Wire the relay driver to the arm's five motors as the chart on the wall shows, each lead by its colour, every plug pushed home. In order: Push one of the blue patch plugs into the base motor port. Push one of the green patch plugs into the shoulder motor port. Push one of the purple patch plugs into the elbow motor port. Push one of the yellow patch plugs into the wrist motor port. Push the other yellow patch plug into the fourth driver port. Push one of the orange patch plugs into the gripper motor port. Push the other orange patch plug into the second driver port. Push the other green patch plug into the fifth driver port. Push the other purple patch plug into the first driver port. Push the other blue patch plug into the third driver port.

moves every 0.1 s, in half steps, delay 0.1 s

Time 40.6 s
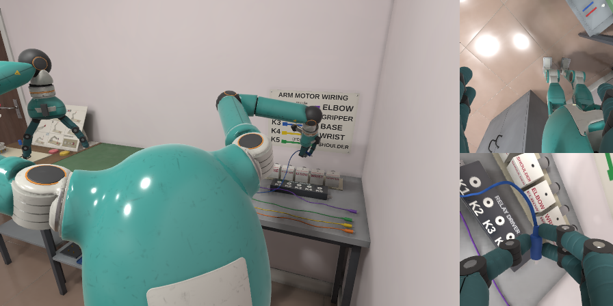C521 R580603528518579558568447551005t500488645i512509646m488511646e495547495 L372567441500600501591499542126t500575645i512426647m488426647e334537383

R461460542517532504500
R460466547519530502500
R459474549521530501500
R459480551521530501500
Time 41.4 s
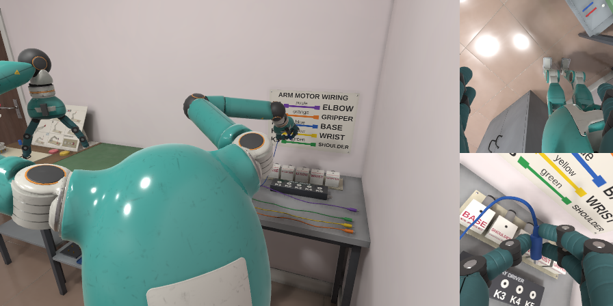C521 R565594547541560569581442503005t500488645i512509646m488511646e471549485 L372567441500600501591499542126t500575645i512426647m488426647e334537383

R474520544534512506500
R477526539535508508500
R481532533535504510500
R487534530535502510500
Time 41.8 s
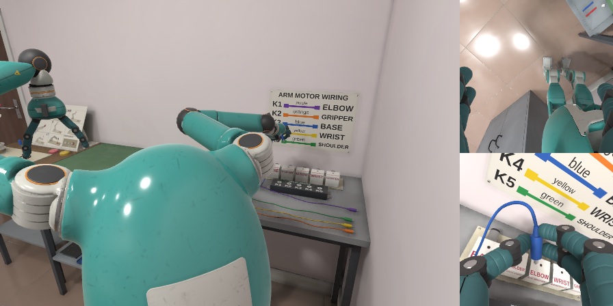C521 R558599557543542580585450481005t500488645i512509646m488511646e464565483 L372567441500600501591499542126t500575645i512426647m488426647e334537383

R488538528536500512500
R488540528534500512500
R492542525534500514500e507574496
R493546522534498514500
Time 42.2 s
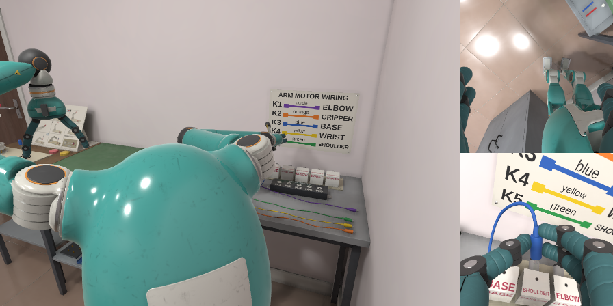C521 R556607563540525588589465470005t500488645i512509646m488511646e465581482 L372567441500600501591499542126t500575645i512426647m488426647e334537383

R495550522533498517500
R498552519533496517500
R500556518533496517500
R500562516531496517500e528572487
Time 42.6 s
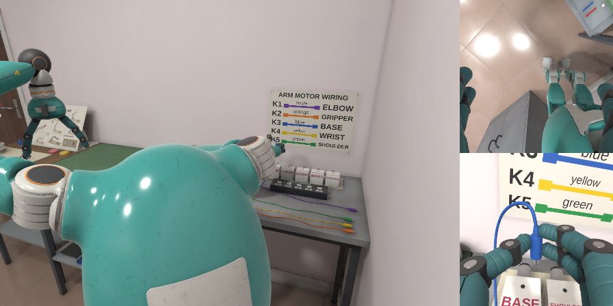C521 R555618568535508593593484466005t500488645i512509646m488511646e469598480 L372567441500600501591499542126t500575645i512426647m488426647e334537383

R501560512524498515500e526556489
R503552505516500508500e522544490
R502532501507500504500e513528493
R500510502e505510497
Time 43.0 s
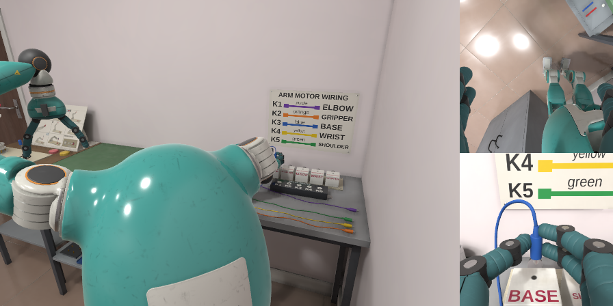C521 R555629570534499594594496466005t500488645i512509646m488511646e473607478 L372567441500600501591499542126t500575645i512426647m488426647e334537383

hold
R498500500
hold
R500500500
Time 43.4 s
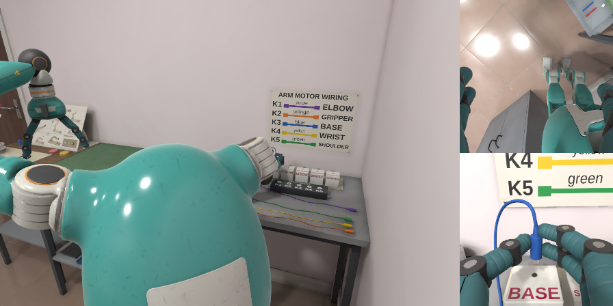C521 R555629570534499594594496466005t500488645i512509646m488511646e473608478 L372567441500600501591499542126t500575645i512426647m488426647e334537383

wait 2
R500502500
R499510504501500498500
R498520507503500495500
R497522505
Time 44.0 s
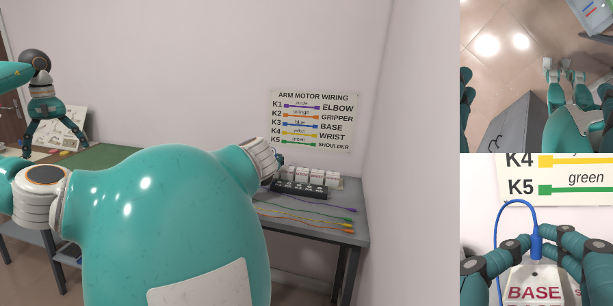C521 R555631571534497594594495466005t500488645i512509646m488511646e475610477 L372567441500600501591499542126t500575645i512426647m488426647e334537383

R500516500501500498500
R500508500
R500506500
R500506500
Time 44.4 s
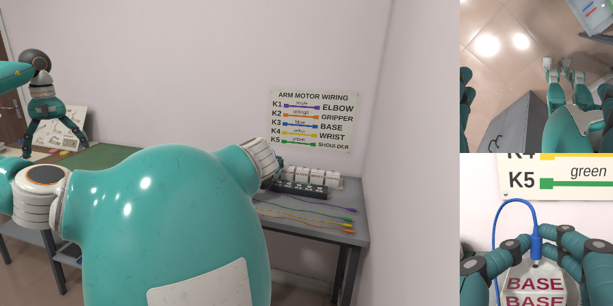C521 R555633571534496594594494466005t500488645i512509646m488511646e475612476 L372567441500600501591499542126t500575645i512426647m488426647e334537383

R500510500
R500514500
R500516500
R500518500e504502501
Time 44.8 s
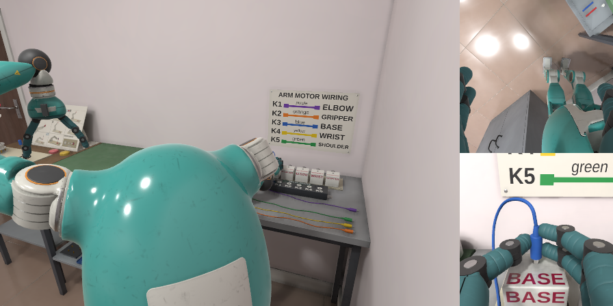C521 R555635571534496594594494466005t500488645i512509645m488511646e476614476 L372567441500600501591499542126t500575645i512426647m488426647e334537383

R500522498
R500524498
R500524498496500501500 L500500502
R500524498
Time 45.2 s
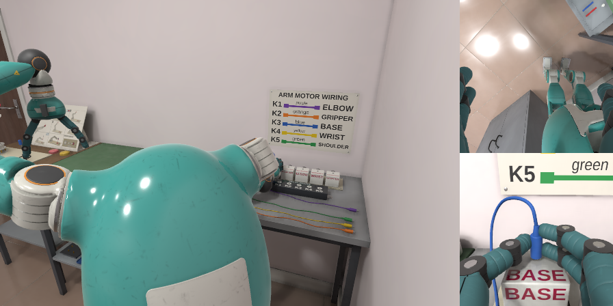C521 R555636571534495594594494466005t500488645i512510646m488511646e477614476 L372567441500600501591499542126t500575645i512426647m488426647e334537383

hold
hold
hold
R500508498t500520489i500485493m500484493
R499502496t500510495i500494497m500494497
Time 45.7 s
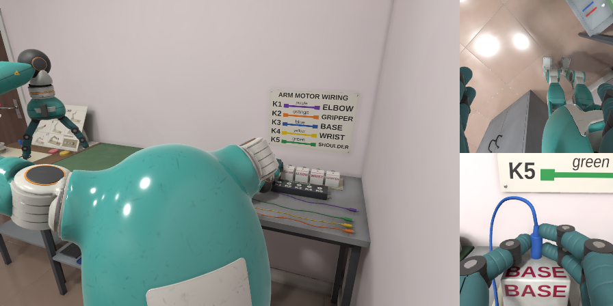C521 R555637571534496594594494466005t500488645i512510646m488511646e477614476 L372567441500600501591499542126t500575645i512426647m488426647e334537383

R499500496t500497500i500505500m500504500
R498500492t500492501i500509501m500508501
R490502469t500492501i500510501m500508501
R481500449498500499500t500494501m500507501
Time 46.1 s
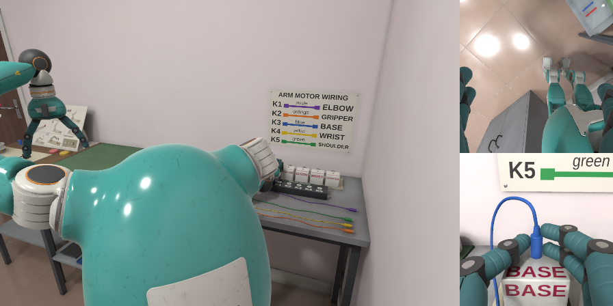C521 R554637570534497594594494466015t500483645i512515646m488516646e475614474 L372567441500600501591499542126t500575645i512426647m488426647e334537383

R485494454484500496500t500498500i500503500m500505500e461484485
R492488469471498493500e468462504
R501484477463498491500i500499500m500499500
R503486477461498491500m500498500
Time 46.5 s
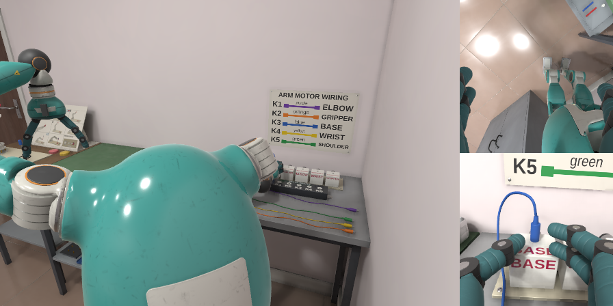C521 R552636561533509594594485468024t500480645i512520646m488521647e468608473 L372567441500600501591499542126t500575645i512426647m488426647e334537383

R507486471463498491500
R509488471463498493500
R511486470461498493500
R513488470462496495500e501436529
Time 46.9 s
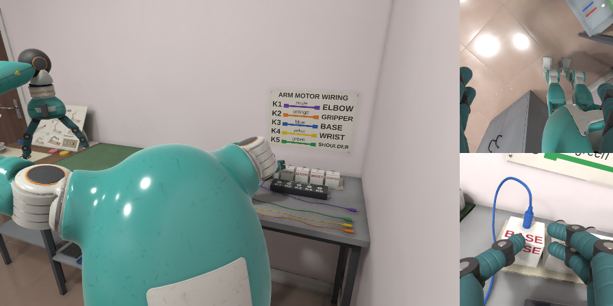C521 R553634556533529590593473474023t500480645i512519646m488520647e466601476 L372567441500600501591499542126t500575645i512426647m488426647e334537383

R516488465462496495500
R518488465462494495500
R522490462460494497500
R525490459460494497500
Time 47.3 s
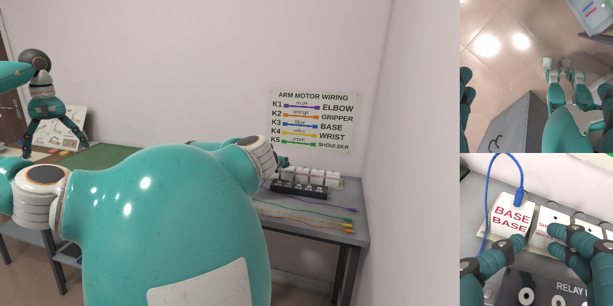C521 R557631547532554578592462488023t500480645i512519646m488519647e467586483 L372567441500600501591499542126t500575645i512426647m488426647e334537383

R526490456463492499500
R530490454463490499500
R533490451463488501500e541464531
R537490448463486501500e549468531
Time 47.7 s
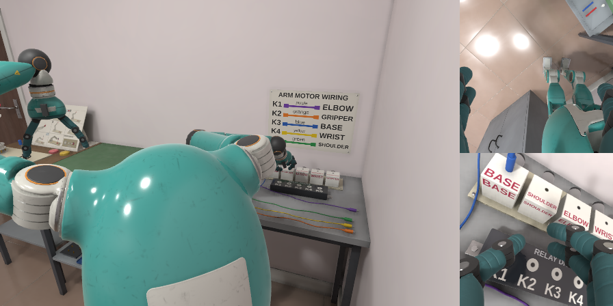C521 R563629537529573562591459505023t500480645i512519646m488519647e474578489 L372567441500600501591499542126t500575645i512426647m488426647e334537383

R542492442466482502500
R546494437468480504500
R550498434468478506500
R551498432470474505500
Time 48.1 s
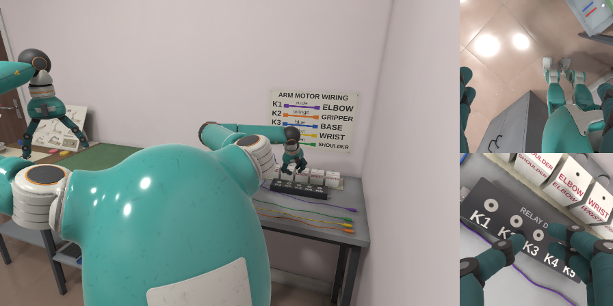C521 R573628524521587545590465526023t500480645i512519646m488519647e488575496 L372567441500600501591499542126t500575645i512426647m488426647e334537383

R556502427474472504500
R560504426479470505500e595504518
R563508423481468507500
R563510421481466507500
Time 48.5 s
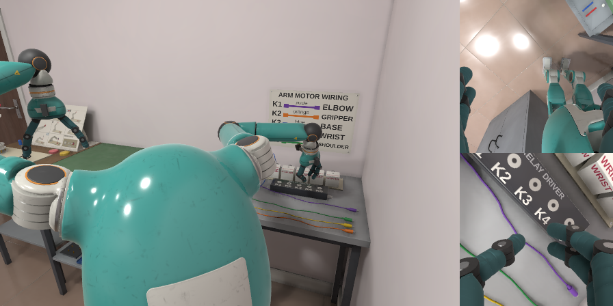C521 R585629508510594531582475551023t500480645i512519646m488519647e508577500 L372567441500600501591499542126t500575645i512426647m488426647e334537383

R564516418483466504500
R566518418484466502500e598506495
R566524418484466500500e592496490
R563530421482466500500e583510484
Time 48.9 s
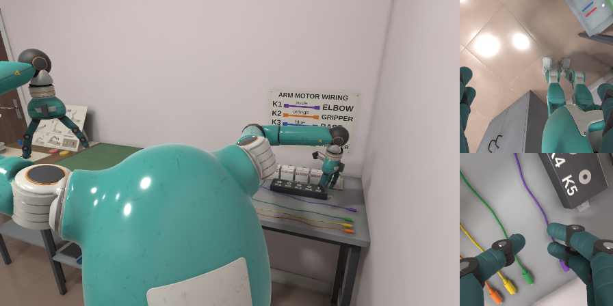C521 R597632492501598521570484570023t500480645i512519646m488519647e524579499 L372567441500600501591499542126t500575645i512426647m488426647e334537383

R559536430479468499500
R551542440479470497500
R534548461483476496500
R516546480487484497500
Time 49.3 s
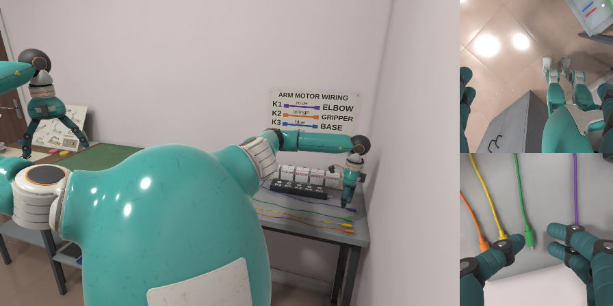C521 R611641475499600505549497587023t500480645i512519646m488519647e540587495 L372567441500600501591499542126t500575645i512426647m488426647e334537383

R504530493493492498500
hold
hold
hold
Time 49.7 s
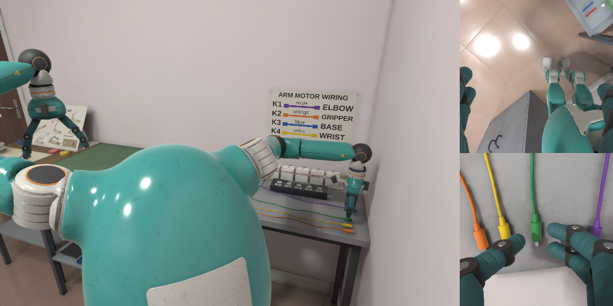C521 R612646474500600500544500590023t500480645i512519646m488519647e540589494 L372567441500600501591499542126t500575645i512426647m488426647e334537383

R497516503500498498500
R494530501
R494532501
R498524500
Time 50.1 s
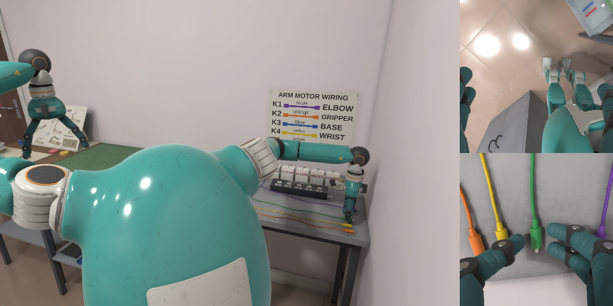C521 R611651474500600500543500590023t500480645i512519646m488519647e539592494 L372567441500600501591499542126t500575645i512426647m488426647e334537383

R500518500
R500514500
R500508500
hold
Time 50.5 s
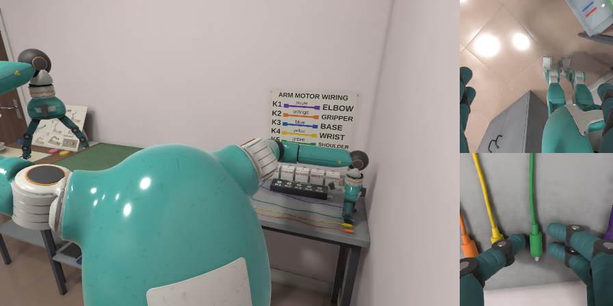C521 R611653474501600500543499590022t500480645i512519646m488519646e538593494 L372567441500600501591499542126t500575645i512426647m488426647e334537383

R500508500
hold
R500506500
R500500500
R500496500
R500494500
R501496498
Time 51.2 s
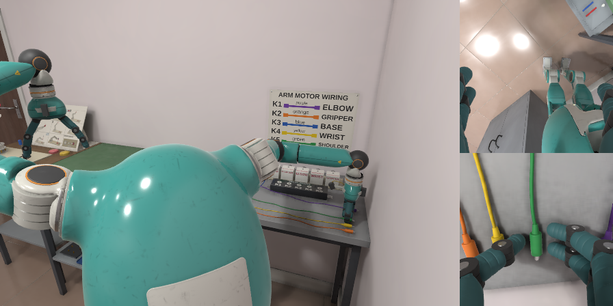C521 R611652474500600500543500590023t500480645i512519646m488519647e538593494 L372567441500600501591499542126t500575645i512426647m488426647e334538383

R501506498
R500512500
R500510502
hold
